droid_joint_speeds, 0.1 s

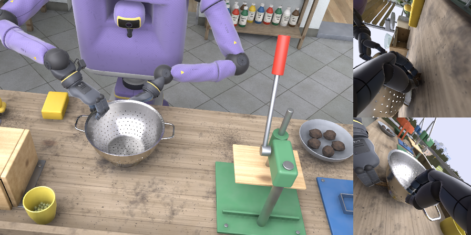R joints 76 32 -78 92 75 -44 -2, 547 -42 113, 10 17 -98, 49 85 20, 0, tips 17 33 105, 26 47 106, 7 47 106. L joints 43 35 -71 115 3 -46 12, 476 55 17, 62 2 -78, -35 90 -26, 6, tips 16 -31 105, 26 -52 106, 7 -52 106. Torso joints 376. Camera 1351 192 894, -73 1 -69, -6 99 8

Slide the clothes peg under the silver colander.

[0.00, 0.00, 0.00, 0.00, 0.00, 0.00, 0.00, 1.00, 0.000, 0.000, 0.000, 0.000, 0.000, 0.000, 0.000, 0.000, 0.000, 0.00, 0.00, 0.00, 0.00, 0.00, 0.00, 0.00, 0.92, -0.005, 0.021, 0.005, 0.000, -0.020, 0.005, 0.000, -0.013, 0.004, 0.000]
